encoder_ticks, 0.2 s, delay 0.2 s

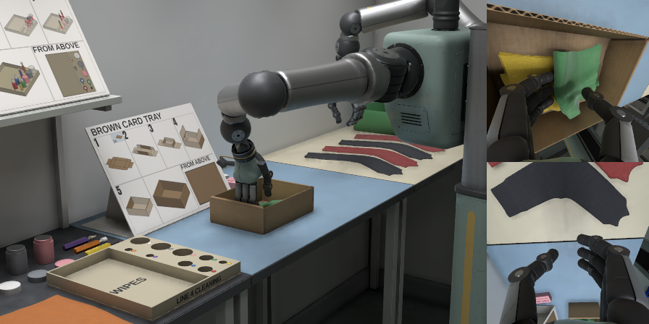R joints 120 35 -122 99 -73 21 -42, 550 -222 165, 0 0 -100, -98 -22 -1, 30, tips 0 -24 145, 23 23 147, 0 23 146, -23 23 147. L joints 109 90 -123 125 -61 11 -135, 376 325 52, 7 -44 -90, 16 -88 45, 44, tips 0 32 145, 23 -31 147, 0 -31 147, -23 -30 147. Torso joints 686. Base. Camera -1010 1658 646, 71 -65 -25, -68 -74 -1
3415,2449,665,3180,1222,2292,1572,30,0,-24,145,23,23,147,0,23,146,-23,23,147,3290,3074,653,3469,1359,2178,512,44,0,32,145,23,-31,147,0,-31,147,-23,-30,147,686,0,0,2048

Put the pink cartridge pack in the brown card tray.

3415,2450,665,3180,1222,2292,1572,30,0,-24,145,23,23,146,0,22,146,-23,22,147,3296,3053,663,3481,1328,2156,542,53,0,36,145,23,-34,147,0,-34,147,-23,-33,147,686,0,0,2048
